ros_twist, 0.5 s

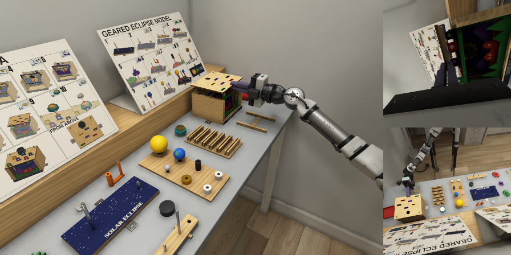R 837 -245 888, 99 16 0, 0 0 -100, 5. Base. Camera 348 462 1260, 60 -58 -55, -71 -70 -4

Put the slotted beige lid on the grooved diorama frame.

twist: {linear: {x: -0.006, y: -0.004, z: -0.003}, angular: {x: 0.01, y: 0.00, z: 0.00}}
gripper: {position: 0.000}
cmd_vel: {linear: {x: 0.000, y: 0.000}, angular: {z: 0.000}}
